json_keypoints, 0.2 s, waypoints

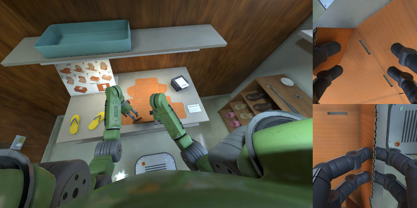R 391 -62 73, 1 0 -100, -100 1 -1, 0, tips 19 2 142, 18 15 144, -18 14 143, -18 1 143. L 452 130 59, -16 -20 -97, 60 75 -26, 64, tips 19 41 146, 18 -39 146, -18 -39 146, -18 41 146. Base. Camera 99 -9 783, 51 -7 -86, -14 -99 0
{"right": {"points": [390.4, -62.0, 192.5, 401.1, -61.8, 72.6, 381.1, -61.7, 72.4], "thumb": [18.7, 2.1, 142.4], "index": [18.4, 14.7, 144.0], "middle": [-18.4, 13.8, 143.4], "ring": [-18.4, 0.9, 142.6]}, "left": {"points": [471.5, 154.0, 175.1, 477.5, 162.2, 48.3, 426.4, 98.5, 69.9], "thumb": [18.5, 41.2, 146.4], "index": [18.4, -39.2, 146.1], "middle": [-18.4, -39.4, 146.4], "ring": [-18.4, 41.2, 146.5]}, "base": [0.0, 0.0, 0.000]}

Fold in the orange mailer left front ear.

{"right": {"points": [390.5, -62.0, 190.4, 400.9, -61.8, 70.4, 380.9, -61.9, 70.4], "thumb": [18.6, 16.2, 133.3], "index": [18.4, -15.2, 127.2], "middle": [-18.4, -10.6, 130.3], "ring": [-18.4, 28.5, 122.7]}, "left": {"points": [457.1, 134.4, 173.5, 463.7, 142.8, 46.4, 411.7, 77.7, 68.7], "index": [18.4, -41.9, 146.8], "middle": [-18.4, -41.1, 146.5], "ring": [-18.4, 40.9, 146.4]}, "base": [-0.1, -0.1, 0.000]}
